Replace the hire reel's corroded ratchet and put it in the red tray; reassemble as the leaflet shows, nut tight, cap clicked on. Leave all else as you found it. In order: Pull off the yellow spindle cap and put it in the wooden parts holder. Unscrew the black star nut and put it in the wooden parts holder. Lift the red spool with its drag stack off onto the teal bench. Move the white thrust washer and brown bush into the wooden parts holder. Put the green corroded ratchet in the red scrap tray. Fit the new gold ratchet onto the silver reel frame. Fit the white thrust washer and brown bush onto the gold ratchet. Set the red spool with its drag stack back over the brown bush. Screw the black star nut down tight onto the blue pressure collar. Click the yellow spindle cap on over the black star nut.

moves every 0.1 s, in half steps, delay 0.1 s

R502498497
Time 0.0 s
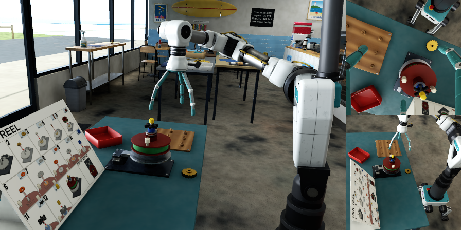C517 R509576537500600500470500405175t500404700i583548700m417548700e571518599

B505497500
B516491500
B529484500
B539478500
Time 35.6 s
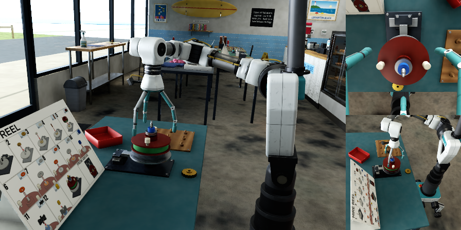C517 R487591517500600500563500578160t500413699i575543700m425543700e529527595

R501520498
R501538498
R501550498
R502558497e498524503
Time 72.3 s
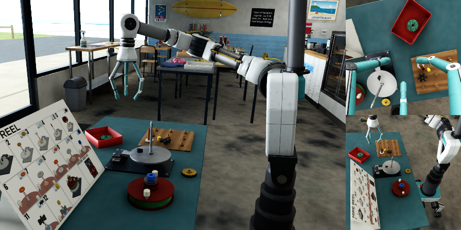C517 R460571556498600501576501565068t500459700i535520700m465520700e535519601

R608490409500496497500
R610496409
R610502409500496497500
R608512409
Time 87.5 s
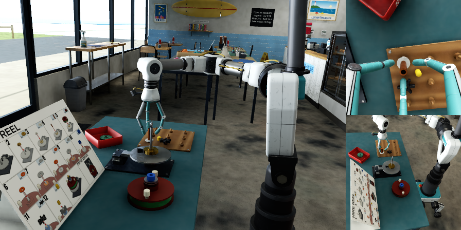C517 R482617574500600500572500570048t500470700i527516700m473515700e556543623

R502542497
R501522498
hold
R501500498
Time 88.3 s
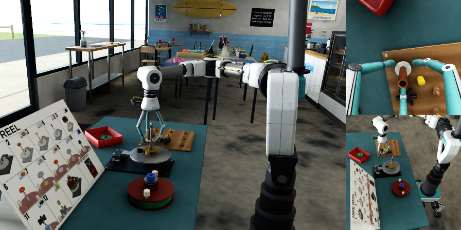C517 R482626574500600500572500570042t500473700i523514700m476514700e556546623

Rt500505499i493496498m507496498
Rt500508497i490494496m511494496
hold
Ri490494497
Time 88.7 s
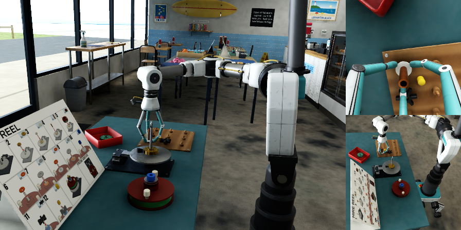C517 R482626574500600500572500570032t500478699i519511699m480511699e556546623

hold
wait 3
R502494497
hold
hold
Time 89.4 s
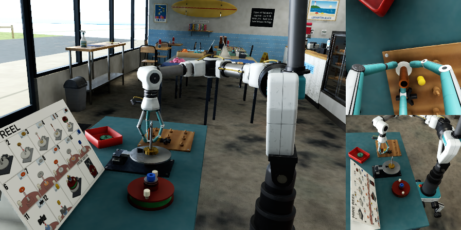C517 R482626574500600500572500570031t500478699i519511699m480511699e556546623

hold
hold
R501484498
R501466496
R501440491
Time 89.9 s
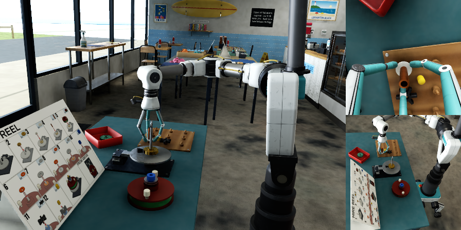C517 R482625574500600500572500570031t500478699i519511699m480511699e556546623

R503420482
R504402463t500507498i488493496m512495496
R507394441501500498500
R508394415
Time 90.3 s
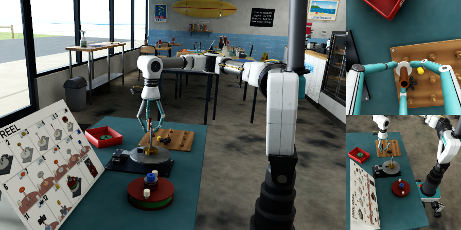C517 R482611570499600500572501570031t500479699i519511699m481511699e555541623

R510402399e455454463
R510412388e449454454
R509422382e446456448
R511426376
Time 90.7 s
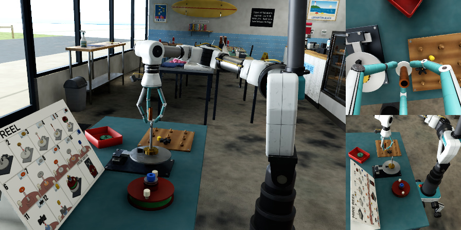C517 R484595553500600500572500570031t500478699i520511699m481511699e547532616

R512432374
R512436379
R511442383
R511456398
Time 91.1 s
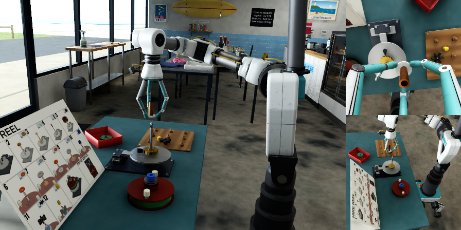C517 R485583532500600500572500570031t500478699i520511699m481511699e537525605

R509472414
R507494441
R505508462
R503512482
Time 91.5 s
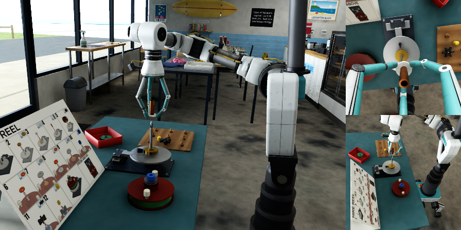C517 R487580518500600500572500570031t500478699i520511699m481511699e530521594

Ri487494496m510494497
R502500497
hold
hold
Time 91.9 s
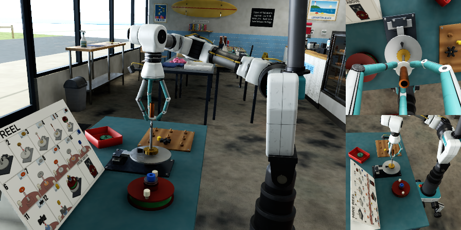C517 R487581517500600500572500570031t500479699i519512699m480510699e529522593

hold
R498500496
R498502496
R500508497i488492495m512495496
R501510498
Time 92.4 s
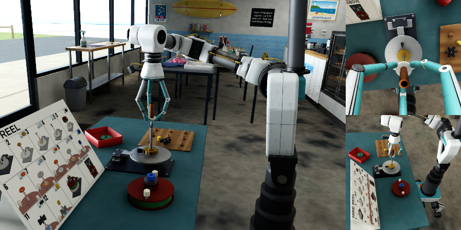C517 R487581517500600500572500570031t500479699i519512699m480510699e529522593

R501512498
R502512497
R502512497
R502512497
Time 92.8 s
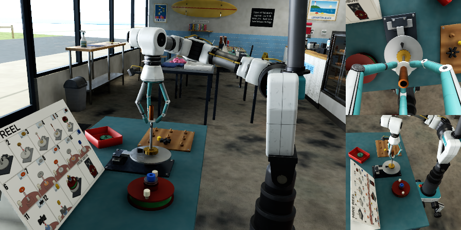C517 R487584517500600500572500570031t500478699i519511699m481511699e529523594

R501512498
R501512498
R501512498
R502498497
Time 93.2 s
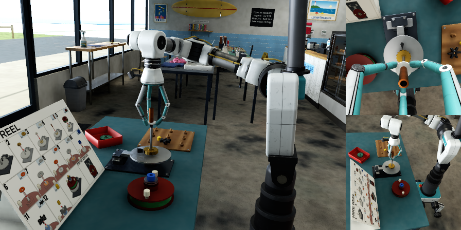C517 R487586517500600500572500570031t500478699i519511699m481511699e529525594

Rt500508498i488494496m511495497
hold
hold
hold
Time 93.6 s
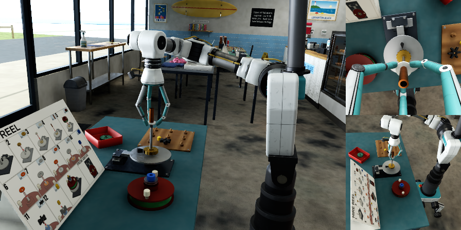C517 R487586517500600500572500570031t500478699i519511699m481511699e529525594

hold
hold
R500498500
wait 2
R498498499
R498498496
R500498493
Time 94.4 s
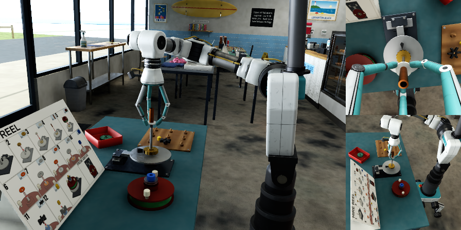C517 R487586517500600500572500570031t500478699i519511699m480511699e529525594

R505498493
R506498495
R507498500
R505498503
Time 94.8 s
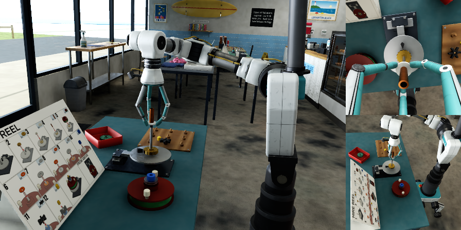C517 R487586516500600500572500570031t500479699i519512699m480511699e529525594

R502498504
R499498502
R498498499
R500498497
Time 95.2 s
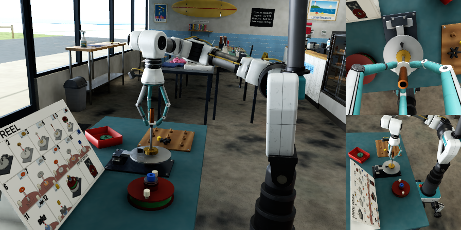C517 R487586517500600500572500570031t500478699i519511699m480511699e529525594

hold
hold
Ri489493497m513496496
hold
hold
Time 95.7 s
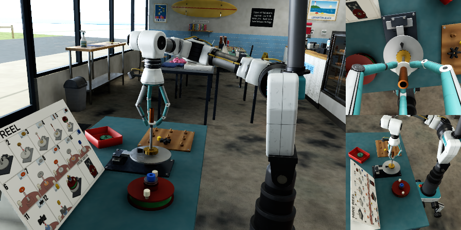C517 R487586517500600500572500570031t500478699i519511699m480511699e529525594

R501500498
R501504498
R501508498
R501512498
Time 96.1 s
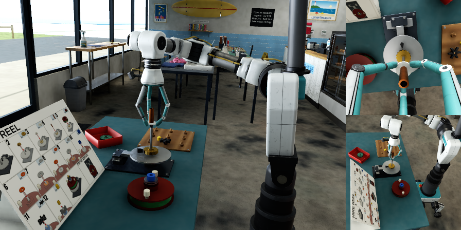C517 R487586517500600500572500570031t500478699i519511699m481511699e529525594

R501512498
R501512498m511494497
R501512498
R501512498
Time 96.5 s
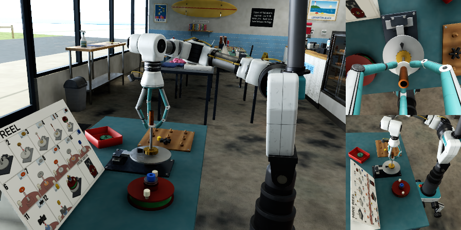C517 R487589517500600500572500570031t500478699i519511699m481511699e529526594

R502512497
hold
R501498498
hold
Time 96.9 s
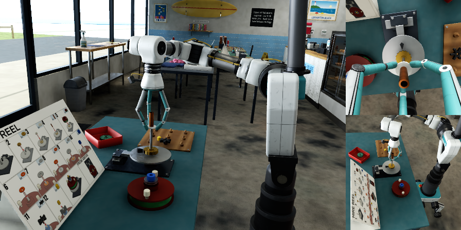C517 R487590517500600500572500570031t500478699i519511699m480510699e529527594

hold
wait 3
R502498497m512496496
hold
R503498500
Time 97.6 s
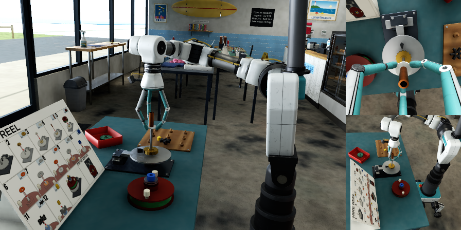C517 R487590517500600500572500570031t500478699i519511699m481511699e529527594

R502500501
R499500502
R496500499
R495500497
R497500493
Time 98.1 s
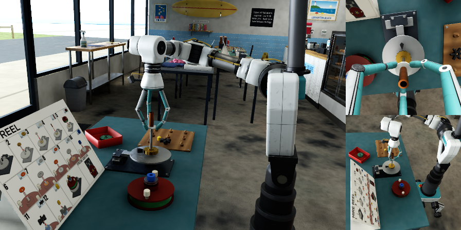C517 R487590517500600500572500570031t500478699i519511699m480511699e529527595

R500500493
R505500493
R507498497
hold
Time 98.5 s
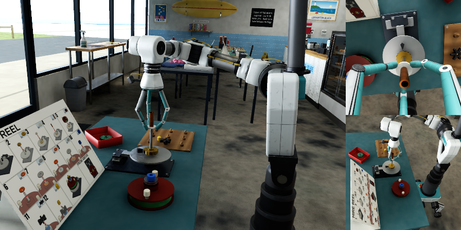C517 R487590517500600500572500570031t500479698i520512699m481512698e528527594

R503498500
R500498500
R498498499
Ri487493496m511494497
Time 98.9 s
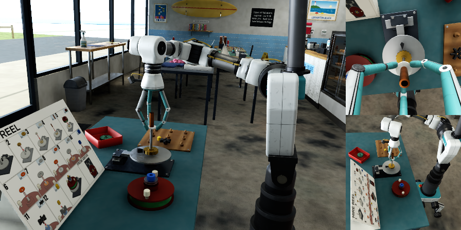C517 R487590517500600500572500570031t500479699i520511699m481512698e529527594

hold
hold
hold
hold
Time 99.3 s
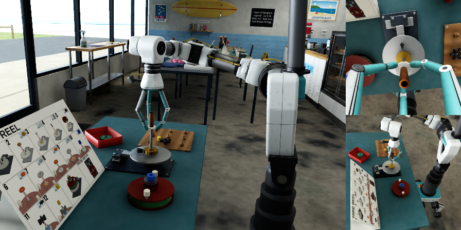C517 R487590517500600500572500570031t500479699i519512699m480511699e529527594

hold
R501500498
hold
R501502498
R501502498
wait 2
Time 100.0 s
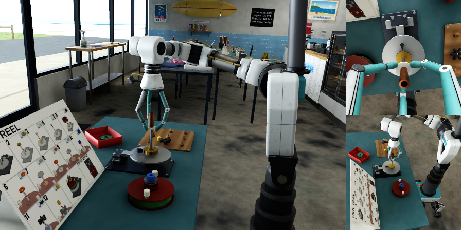C517 R487591517500600500572500570031t500479699i519512699m480511699e529527594

hold
R501510498
R501526498499500502500
R501546498
R501560498
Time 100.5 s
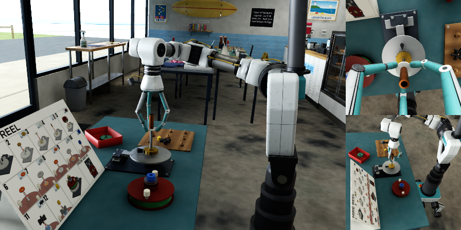C517 R487593517500600500572500570031t500479699i519512699m480511699e529529595

R501570498
R501572498
R501562498
R501546498
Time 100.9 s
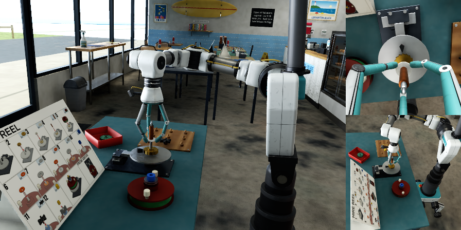C517 R487604517500600500572501570031t500479699i519512699m480511699e528535596

R501526498502500501500
hold
hold
hold
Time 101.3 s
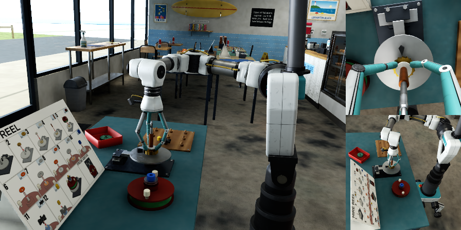C517 R487611517499600500572500570031t500479699i519512699m480511699e528538596

R500500497t500505499i491494497m509497498
Rt500502499i497498499m503499499
Rt500499500i501500500m499500500
R501498498t500499500i501501500m499500500
Rt500498500i502501500m499501500
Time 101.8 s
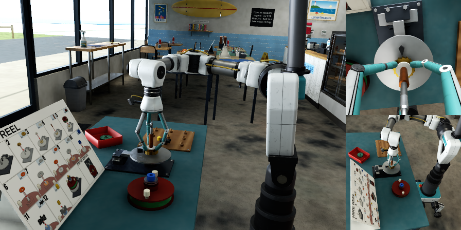C517 R486611517499600500572500570034t500478699i520512699m478512699e528538595

Rt500498500i502501500m498501500
Rt500497500i503502500m498502500
Ri502501500m498502500
Rm499501500
hold
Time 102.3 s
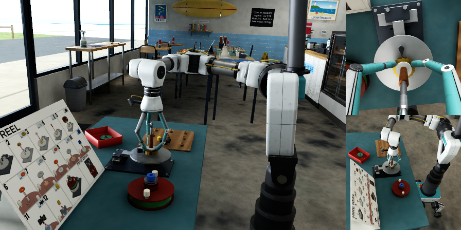C517 R486611517499600500572500570041t500474699i523514699m476514699e528538596

R502496497
R502482497
R502460497t500499500i501500500
R501428498i502500500
R502402497t500498500
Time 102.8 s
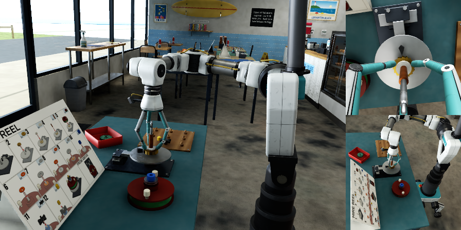C517 R487608517499600500572500570041t500474699i523514699m476514699e528537596

R502380497
R501370496t500496500i503502500m497502500
R501380491t500491500i508504500m492505500
R503400482t500486500i512507500m488507500e503444482
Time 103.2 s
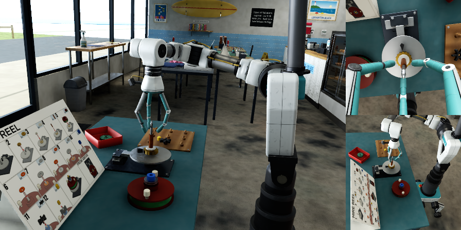C517 R487590517499600500572501570045t500471699i525514699m475514699e529527595

R505428457501498498500t500484500i514508500m486508500
R506452429t500483500i515509500m485509500
R507478395500498500500t500483500i515509500m485509500
R508498374500498500500t500483500i515509500m485509500
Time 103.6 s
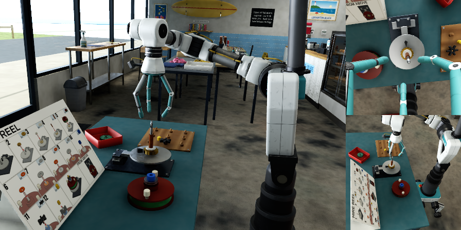C517 R487575511500600500571500570082t500452699i541524699m459524699e527519588

R510516363500496500500t500484500i515509500m485509500
R513528363t500484500i515509500m485509500
R513544367499496502500t500484500i515508500m485509500
R511560376t500484500i514508500m486508500
